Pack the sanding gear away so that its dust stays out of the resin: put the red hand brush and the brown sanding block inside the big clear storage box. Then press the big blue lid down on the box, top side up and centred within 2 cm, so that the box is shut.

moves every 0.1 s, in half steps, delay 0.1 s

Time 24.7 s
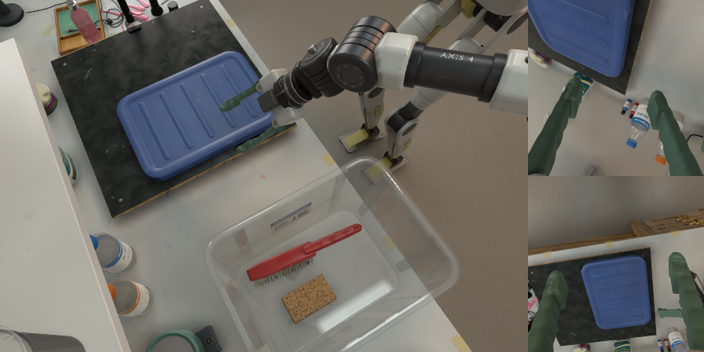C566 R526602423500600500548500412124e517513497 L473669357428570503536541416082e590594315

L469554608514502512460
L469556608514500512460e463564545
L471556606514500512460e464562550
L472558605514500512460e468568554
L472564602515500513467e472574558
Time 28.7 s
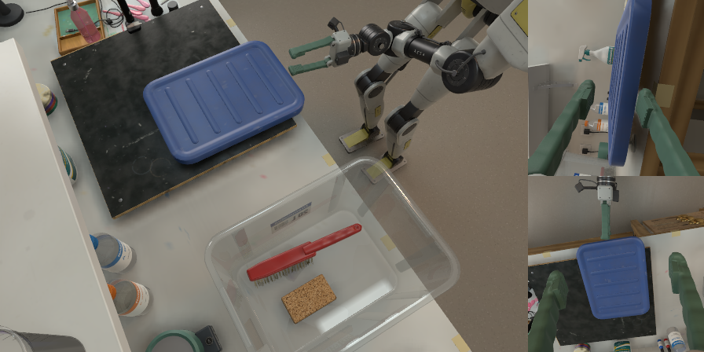C566 R526602423500600500548500412124e517513497 L512705429406499465500600498052e622678402

hold
hold
hold
L464500484e496498501
L430500469e483496499
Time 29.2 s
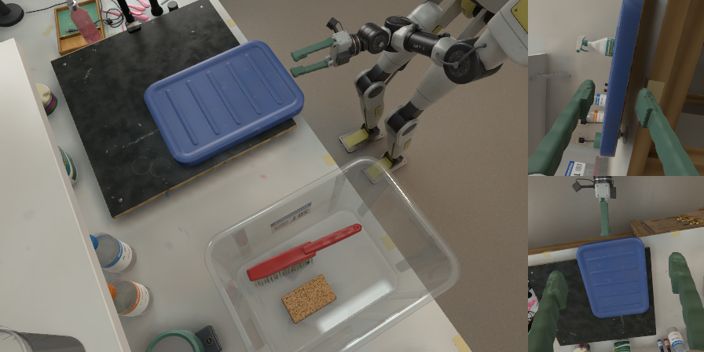C566 R526602423500600500548500412124e517513497 L507706426407500464500600499052e622678405

L432502468e472494496
L451502477500502500500e475494493
L475498488e486494494
Le496498496
hold
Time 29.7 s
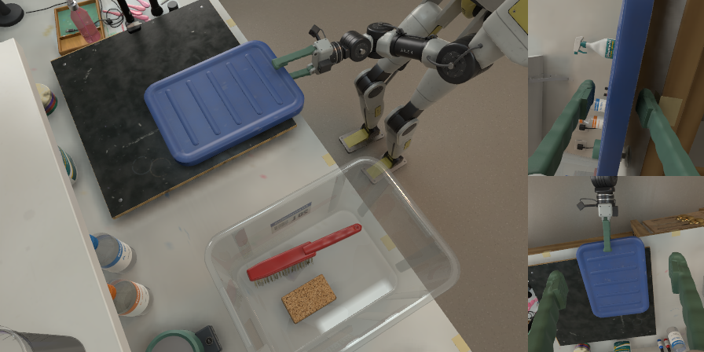C566 R526602423500600500548500412124e517513497 L498706422407499464500600499052e617677404

L501502501500500500460
L500500500500500500460
L500500500500500500460
L500500500500500500460
L500500500500500500465
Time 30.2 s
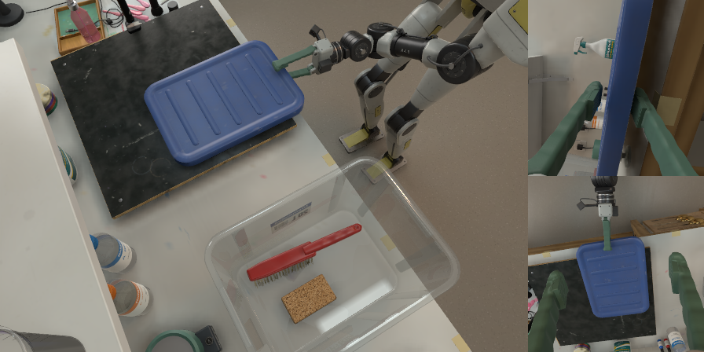C566 R526602423500600500548500412124e517513497 L498706422407499464500600499017e617677404

hold
hold
hold
L500498500500500500500
L500472500497500511500
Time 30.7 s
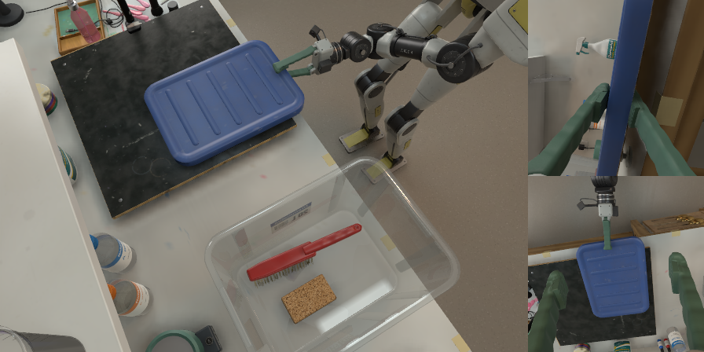C566 R526602423500600500548500412124e517513497 L498705422407497465497600498015e617676405

L501446499492500521500e483496502
L505432490492498524500e493500493
L508430479494498520500e514508476
L514432462498500510500
L517430451
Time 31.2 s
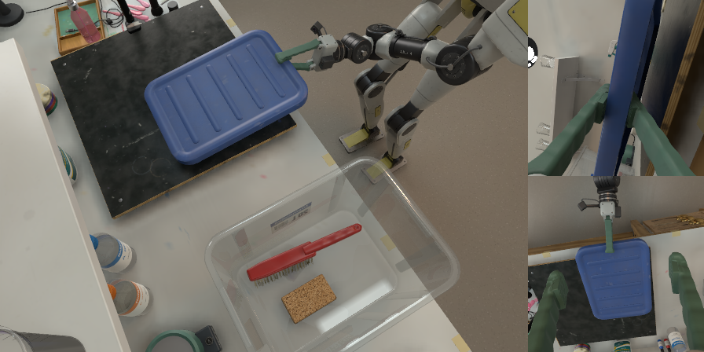C566 R526602423500600500548500412124e517513497 L501687416409479465480598493007e618678399

L520432446
L522428441e534504425
L525422436498500504500e553506437
L527420432e564506449
L529420432e554502447
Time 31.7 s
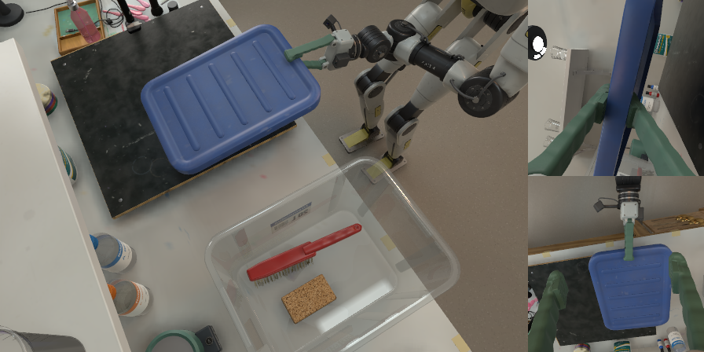C566 R526602423500600500548500412124e517513497 L507669401408482466483598494007e630679378

L530418429e534492436
L527420429498500504500e523486427
L525422427e521482426
L530430426498500504500e523478427
L533434421e527472423
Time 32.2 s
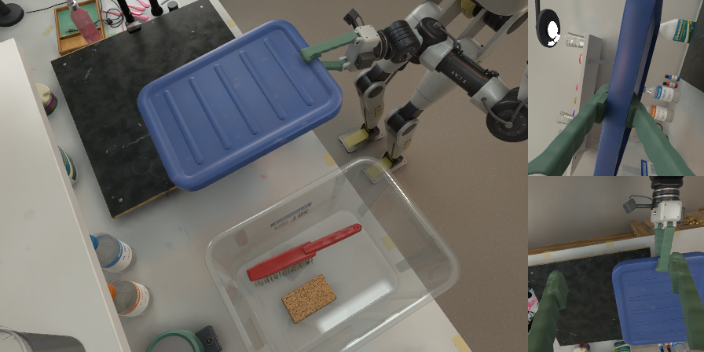C566 R526602423500600500548500412124e517513497 L515649381407482466483598494007e638675358

L536442415498500504500e533466421
L539452412e541460418
L540462408498498504500e547454418
L540472405498496504500e553444421
L542480404500496503500e558436422
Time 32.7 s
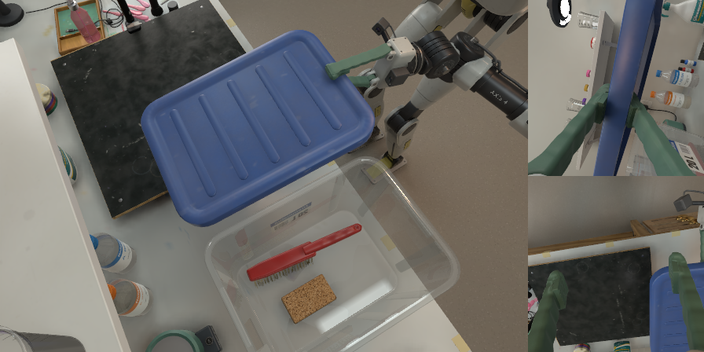C566 R526602423500600500548500412124e517513497 L526637354408482466483598495007e651663335

L545488404e564428425
L546496403e566422430
L546494403497496503500e565416437
L546496403e560412447
L545494401e558410454
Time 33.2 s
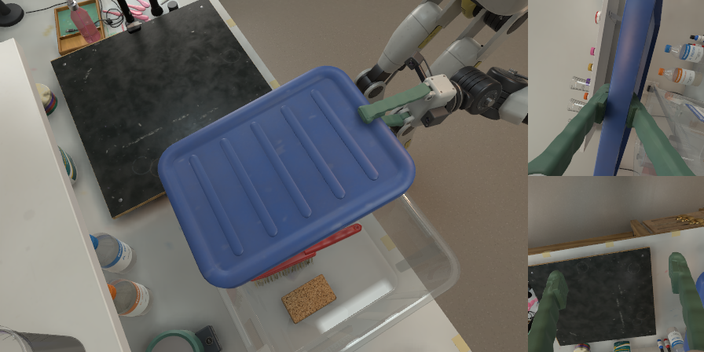C566 R526602423500600500548500412124e517513497 L539635328408483466484599495007e669639316

L545494401500496503500e552412462
L546494403500494503500
L546494403
L545496404499496501500
L538496418
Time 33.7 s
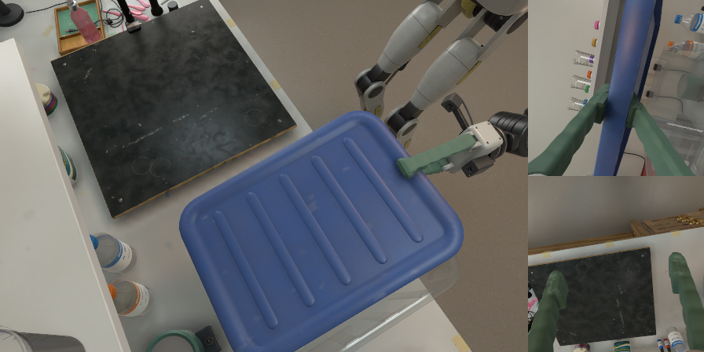C566 R526602423500600500548500412124e517513497 L551634301408484464485599495007e682613308

L520496457
L505498487
L499498501
hold
hold
